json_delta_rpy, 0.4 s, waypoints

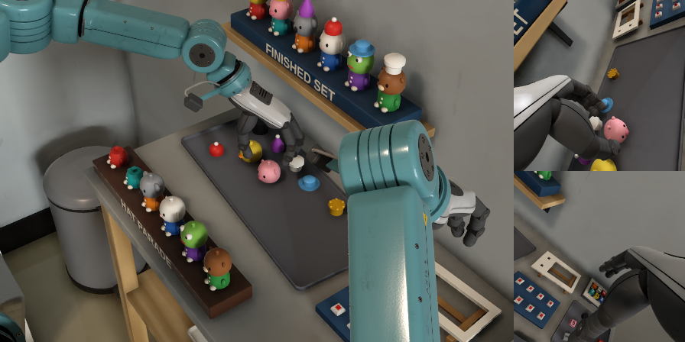R 570 -274 250, 0 0 -100, 100 0 0, 96, tips 15 -12 123, 21 106 124, 4 106 125. L 655 148 63, 0 0 -100, -71 71 0, 51, tips 15 -14 124, 24 -79 125, 7 -80 125. Base. Camera 120 -591 832, 43 61 -66, 82 -57 0

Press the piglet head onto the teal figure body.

{"right": {"position": {"x": -0.1, "y": 0.0, "z": -0.1}}, "left": {"position": {"x": 4.2, "y": 0.5, "z": -9.4}, "rotation": {"roll": 0.2, "pitch": -0.3, "yaw": 0.1}, "grip": 0.51, "thumb": {"thumb_x": 0.0, "thumb_y": -1.6, "thumb_z": 0.0}, "index": {"index_x": 0.0, "index_y": 0.9, "index_z": 0.0}, "middle": {"middle_x": 0.0, "middle_y": 1.5, "middle_z": 0.0}}}
